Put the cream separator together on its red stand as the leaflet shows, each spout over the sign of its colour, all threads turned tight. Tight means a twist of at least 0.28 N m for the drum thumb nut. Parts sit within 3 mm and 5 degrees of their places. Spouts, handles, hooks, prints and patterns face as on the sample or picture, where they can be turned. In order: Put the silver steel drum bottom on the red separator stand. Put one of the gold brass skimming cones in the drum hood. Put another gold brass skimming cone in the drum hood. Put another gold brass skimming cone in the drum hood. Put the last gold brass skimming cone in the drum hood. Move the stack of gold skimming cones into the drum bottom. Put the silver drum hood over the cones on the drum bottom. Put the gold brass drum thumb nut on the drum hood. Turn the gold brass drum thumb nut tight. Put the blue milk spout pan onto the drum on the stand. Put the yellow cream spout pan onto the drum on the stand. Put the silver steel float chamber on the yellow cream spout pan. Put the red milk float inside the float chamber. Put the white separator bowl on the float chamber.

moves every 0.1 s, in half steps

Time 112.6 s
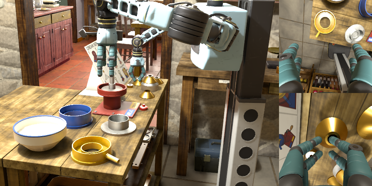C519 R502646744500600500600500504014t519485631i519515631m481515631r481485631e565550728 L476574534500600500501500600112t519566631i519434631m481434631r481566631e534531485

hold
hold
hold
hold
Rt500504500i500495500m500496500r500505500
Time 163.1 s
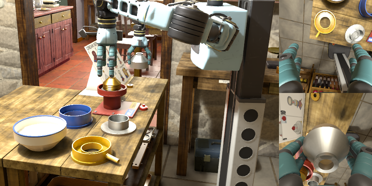C519 R502607695500600500600500504085t519450631i519552632m481552632r481450631e573545728 L476574534500600500501500600112t519566631i519434631m481434631r481566631e534531485

R420428365
R420436362
R416448360e339508452
R416458360e344504436
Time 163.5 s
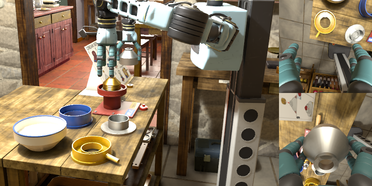C519 R488598674501600501600499504085t519450631i519552632m481552632r481450631e549547724 L475574533500600500501500600112t519566631i519434631m481434631r481566631e534531485

R421474363e357502425
R427486373e375498421
R438498391
R449508411
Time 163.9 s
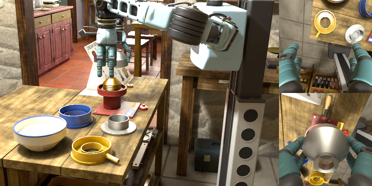C519 R477596656501600501600499504085t519450631i519552632m481552632r481450631e528547713 L475574533500600500501500600112t519566631i519434631m481434631r481566631e534531485

R461510435
R474512454
R484508474
hold
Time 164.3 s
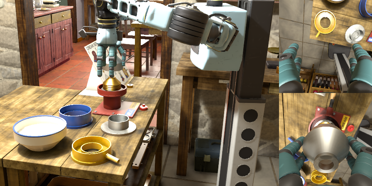C519 R472598646500600500600500504085t519450631i519552632m481552632r481450631e520548706 L476574533500600500501500600112t519566631i519434631m481434631r481566631e534531485

hold
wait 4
R503496502
hold
hold
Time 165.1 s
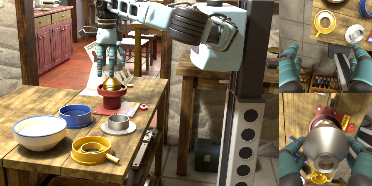C519 R471598646500600500600500504085t519450631i519552632m481552632r481450631e520548705 L476574533500600500501500600112t519566631i519434631m481434631r481566631e534531485

R504496501
hold
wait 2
R502502501 Lt500488500i500512500m500512500r500488500
R500510500
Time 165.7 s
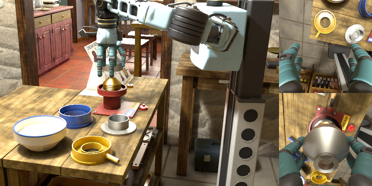C519 R472599646500600500600500504085t519450631i519552632m481552632r481450631e520548705 L476574533500600500501500600104t519560632i519439632m481439632r481561632e534531485

R500522500 Lt500489500i500511500m500511500r500489500
R500532500 Lt500489499i500510499m500510499r500490499
R502544501 Lt500489500i500511500m500511500r500489500
R503552502 Lt500489500i500511500m500511500r500489500
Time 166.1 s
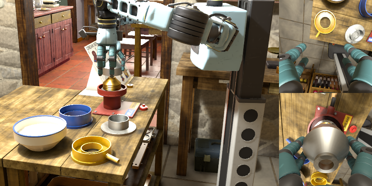C519 R471605646500600500600500504085t519450631i519552632m481552632r481450631e520550705 L476574533500600500501500600077t519546631i519452631m481452631r481548631e534531485

R504556501 Lt500488500i500512500m500512500r500488500
R504560501 Lt500488500i500511500m500511500r500489500
R503558500 Lt500488500i500511500m500511500r500489500
R503554500 Lt500488500i500512500m500512500r500488500
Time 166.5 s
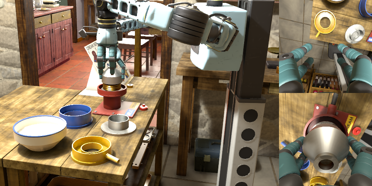C519 R471615646500600500600500504085t519450631i519552632m481552632r481450631e521554705 L476574533500600500501500600050t519531631i519465631m481465631r481535631e534531485

R502544501 Lt500490500i500512500m500512500r500488500
R503536500 Lt500495500i500511500m500511500r500489500
R503524500 Lt500497500i500506500m500506500r500494500
R503518500 Lt500497499i500504499m500504499r500496499
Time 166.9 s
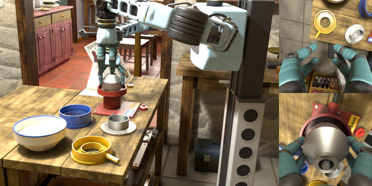C519 R471621646500600500600500504085t519450631i519552632m481552632r481450631e521557705 L476574533500600500501500600032t519524631i519476631m481476631r481524631e534531485

R502512501 Lt500491498i500510497m500510497r500490497
R503508500 Lt500499500i500501500m500501500r500499500
hold
Lt500504501
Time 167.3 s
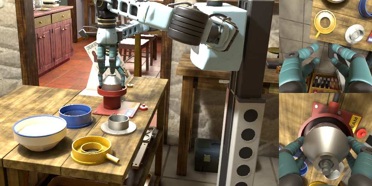C519 R471623646500600500600500504085t519450631i519552632m481552632r481450631e521558704 L476574533500600500501500600026t519521631i519479631m481479631r481521631e534531485

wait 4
L506498499
hold
hold
hold
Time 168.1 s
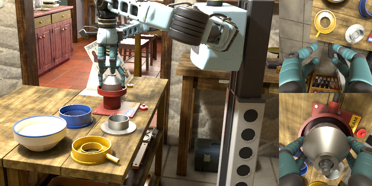C519 R471623646500600500600500504085t519450631i519552632m481552632r481450631e521558704 L476574533500600500501500600029t519522631i519478631m481478631r481522631e534531485

hold
R502500501t500513501i501479501m501479501r501521500
Rt500499500i500499500m500499500r500499500
Rt500498500i500502500m500502500r500498500
Rt500496500i500504500m500504500r500496500
Rt500493500i500507500m500507500r500493500
Rt500493500i500507500m500507500r500493500
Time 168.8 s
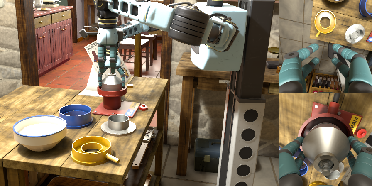C519 R471623646500600500600500504095t519445631i519557631m481556632r481445631e521558704 L476574533500600500501500600029t519522631i519478631m481478631r481522631e534531485

R503500500i500503500m500502500r500495500
Rt500499500r500498500
R503498500
Ri500499500
R502494501 L502498501
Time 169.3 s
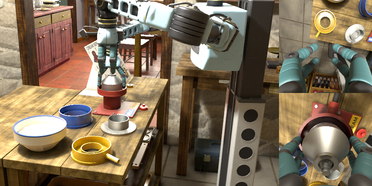C519 R471623646500600500600500504103t519441631i519560631m481558632r481440631e521558704 L476574533500600500501500600029t519522631i519478631m481478631r481522631e534531485

R502490501
R502478501m500501499
R502462501
R502442501
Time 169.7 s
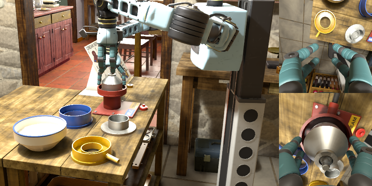C519 R471620646500600500600500504102t519441631i519559631m481559631r481440631e521557705 L476573533500600500501500600029t519522631i519478631m481478631r481522631e534531485

R503422500
R503414500
R503418500
R502436501
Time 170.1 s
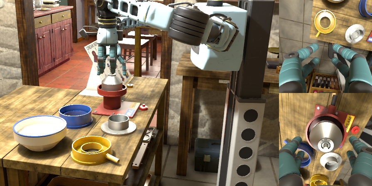C519 R471607646500600500600500504102t519441631i519559631m481559631r481440631e521553705 L476573533500600500501500600029t519522631i519478631m481478631r481522631e534531485

R502462501
hold
hold
hold
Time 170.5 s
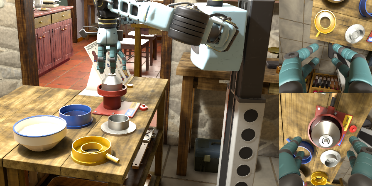C519 R471603646500600500600500504102t519441631i519559631m481559631r481440631e520551705 L476573533500600500501500600029t519522631i519478631m481478631r481522631e534531485

hold
R505500514500498500500t499511500i500489500m500487500r500512500
R509500529500494500500
R516504553500486500500t500511500i500489500m500487500r500512500
R520510574500480500500t500511500i500489500m500488500r500512500
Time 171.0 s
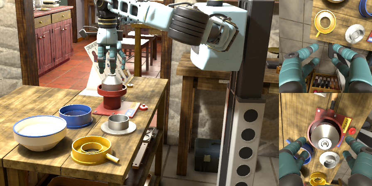C519 R472603650500600500600500507082t518452631i519549631m481548631r481451631e523551708 L476574533500600500501500600029t519522631i519478631m481478631r481522631e534531485

R525522598500470500500t500511500i500489500m500487500r500512500
R530534616500462500500t500511500i500489500m500488500r500512500
R534548634500450500500t500511500i500489500m500488500r500512500
R537562643500442500500t500511500i500489500m500490500r500512500
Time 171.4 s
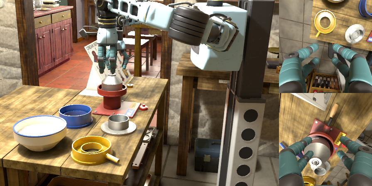C519 R476608667500600500597500526056t519465631i519537632m481534631r481464631e534551717 L476573533500600500501500600029t519522631i519478631m481478631r481523631e534531485

R539572647500434500500t500505500i500490500m500495500r500505500
R539580647502430501500t500504500i500495500m500496500r500505500
R538586644502428501500t500503499i500497499r500503499
R537590643502428501500t500508498i500491498m500490498r500511498
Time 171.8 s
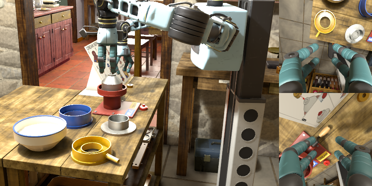C519 R482620690500600499581501559041t518472631i519529631m481528631r481471631e550552724 L476573533500600500501500600029t519522631i519478631m481478631r481523631e534531485

R536592640503430500500t500501500i500498500m500499500r500502500
R536592640502432501500
R535586635502438501500
R533578625502446501500
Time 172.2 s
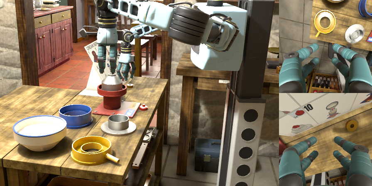C519 R487635713500600499553501585036t519474631i519526631m481526631r481474631e557552726 L476573533500600500501500600029t519522631i519478631m481478631r481523631e534531485

R527564609502456501500i500501500
R524552589502466501500r500499500
R519538569502476501500
R513526549502484501500
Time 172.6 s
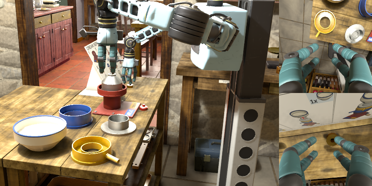C519 R491645729500600499534501594038t518473631i519527631m481527631r481473631e559553727 L476573533500600500501500600029t519522631i519478631m481478631r481523631e534531485

R509514529
R505506514
hold
hold
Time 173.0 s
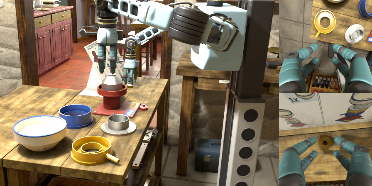C519 R492647732500600500531500595038t518473631i519527631m481527631r481473631e558554726 L476573533500600500501500600029t519522631i519478631m481478631r481523631e534531485

hold
hold
hold
R501498498
R500498497
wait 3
R501508498t500506500i500493500m500494500r500506500
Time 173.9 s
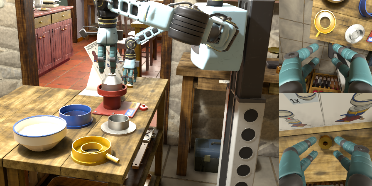C519 R492647732500600500531500595038t519473631i519527631m481527631r481473631e558554726 L476573533500600500501500600029t519522631i519478631m481478631r481523631e534531485

R501518498t500512500i500487500m500488500r500512500
R501524498t500512500i500487500m500488500r500512500
R500524500t500511500i500488500m500488500r500512500
R501518498t500505498i500492497m500493498r500507498
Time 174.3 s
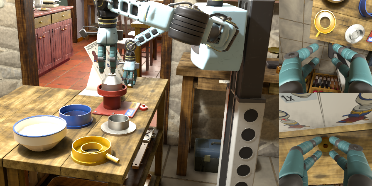C519 R492650732500600500531500595013t519486631i519515632m481515631r481485631e557555726 L476573533500600500501500600029t519522631i519478631m481478631r481523631e534531485

Rt500506497i500490496m500491496r500509496e487500498
R503510500t500505498i500493497m500492497r500507497
Rr500506498
Rm500493498
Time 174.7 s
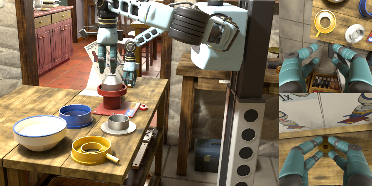C519 R492651732500600500531500595009t519488630i519513631m481514630r481487630e556555726 L476573533500600500501500600029t519522631i519478631m481478631r481523631e534531485

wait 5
R503506500
R503504500
R503500500
R503496500
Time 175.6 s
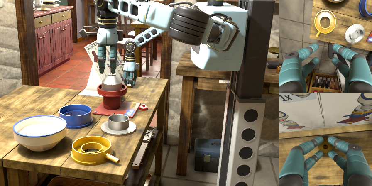C519 R492651732500600500531500595009t519488630i519513631m481514630r481487630e556554726 L476573533500600500501500600029t519522631i519478631m481478631r481523631e534531485

R503494500
hold
Rt500503499i500493498m500493498r500507498
Rt500504499i500493498m500493498r500507498
Rt500505498i500492497m500492497r500509497
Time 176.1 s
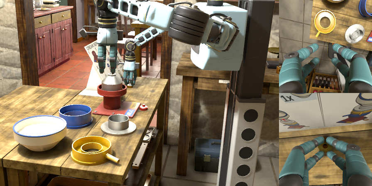C519 R492650732500600500531500595003t519490630i519509630m481511630r481489630e556554726 L476573533500600500501500600029t519522631i519478631m481478631r481523631e534531485

Ri500491496m500491496r500510496
Rt499503499i500493497m500493497r500508497
R501502498t499497500i500501499m500500499r500501499
R501506498t499490501i500510501m500508501r500493500
R501508498t499487501i500513501m500511501r500490501
R503512500t500488502i500513502m500512502r500488502
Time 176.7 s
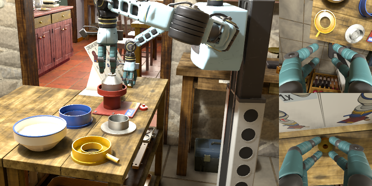C519 R492651732500600500531500595020t518481631i519518631m481517630r481483630e556554726 L476573533500600500501500600029t519522631i519478631m481478631r481523631e534531485

R502512501i500509501m500510501r500492501
Rt500499500i500503500m500504500r500497500
Rm500501500
R501500498i500499500m500498500r500501500
hold
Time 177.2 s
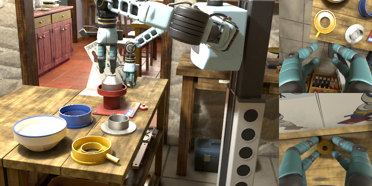C519 R492652732500600500531500595028t519478631i519522631m481522631r481478631e556555726 L476573533500600500501500600029t519522631i519478631m481478631r481523631e534531485

hold
Rt500504500i500495500m500496500r500505500
Rm500496500
Rt500504500i500495500m500496500r500505500
Rt500504500i500495500m500496500r500505500
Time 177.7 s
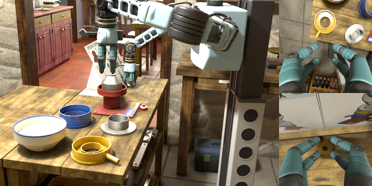C519 R492652732500600500531500595020t519482631i519518631m481518631r481482631e555555726 L476573533500600500501500600029t519522631i519478631m481478631r481523631e534531485

Rt500504500i500495500m500496500r500505500
Rt500504500i500495500m500496500r500502500
Rt500502499i500495498m500495498r500505498
Rt500508496i500486493m500486494r500515493
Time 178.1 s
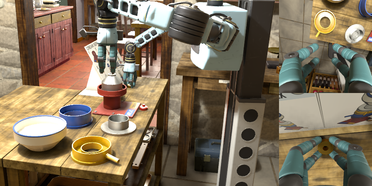C519 R492652732500600500531500595014t519485631i519515632m481516631r481484631e555555726 L476573533500600500501500600029t519522631i519478631m481478631r481523631e534531485

Rt500514493i500477488m500477489r500524488
Rt500515493i500476488m500477488r500525487
Ri500478489r500524488
Rm500478489
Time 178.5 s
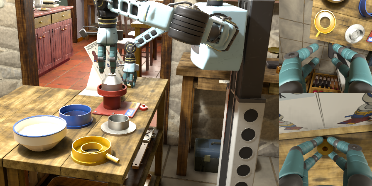C519 R492652732500600500531500595007t520488629i519512630m481513630r481486630e555555726 L476573533500600500501500600029t519522631i519478631m481478631r481523631e534531485

Ri500479489
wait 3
R502480497500496500500
R502460494500490500500
R499434484502482501500
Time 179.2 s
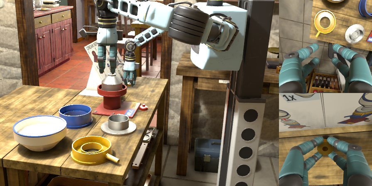C519 R492649732500600500528500596007t520489629i519511630m481513630r481486630e556554726 L476573533500600500501500600029t519522631i519478631m481478631r481523631e534531485

R496416472500472500500
R489398450500458500500
R486390428500446500500
R480386406500434500500
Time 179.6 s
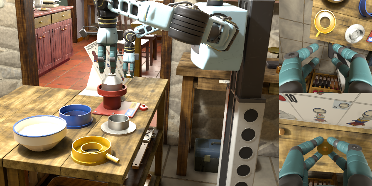C519 R490633724499600500505500600007t520489629i519511630m481513630r481486630e561550727 L476573533500600500501500600029t519522631i519478631m481478631r481523631e534531485

R477390389500424500500
R474400377501418498500
R473410371500416497500
R472420368500416497500
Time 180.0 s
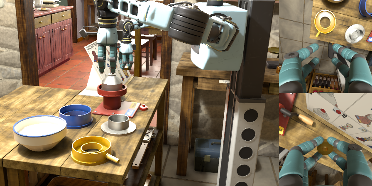C519 R486619708499600501467499595007t520489629i519511630m481513630r481486630e559549727 L476573533500600500501500600029t519522631i519478631m481478631r481523631e534531485

R470428364498414499500
R471434360498414499500e420500477
R469440356500416500500
R470446352500416500500
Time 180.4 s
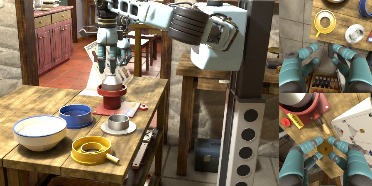C519 R480608683500600501424499565007t520489629i519511630m481513630r481486630e547549724 L476573533500600500501500600029t519522631i519478631m481478631r481523631e534531485

R469454349500420500500
R468464353498426499500
R471474363498436499500
R476484381497450500500
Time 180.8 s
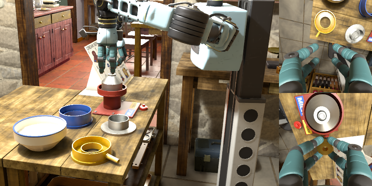C519 R475602660501600501405500530007t520489629i519511630m481513630r481487630e531550715 L476573533500600500501500600029t519522631i519478631m481478631r481523631e534531485

R481492400499462502500e432498441
R487498423499472502500e451494455
R490500446499482502500e464498464
R496502468
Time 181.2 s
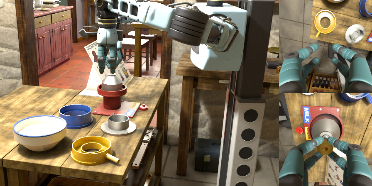C519 R472602647500600501401500515006t520489629i519511630m481513630r481487630e522549707 L476573533500600500501500600029t519522631i519478631m481478631r481523631e534531485

hold
R501500496500498500500
hold
hold
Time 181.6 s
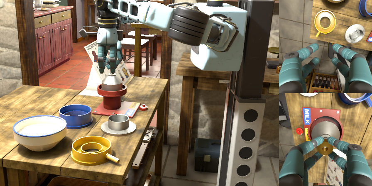C519 R472602646500600500401500514006t520489629i519511630m481513630r481486630e520550705 L476573533500600500501500600029t519522631i519478631m481478631r481523631e534531485

hold
R502504501
R502510504
R502516504
R502520504
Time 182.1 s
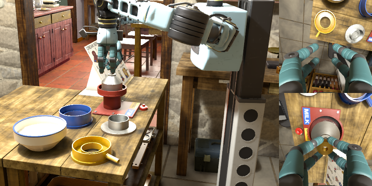C519 R472603647500600501401500514006t520489629i519511630m481513630r481487630e520550705 L476573533500600500501500600029t519522631i519478631m481478631r481523631e534531485

R502518501
R502516501
R503510500
R503508500
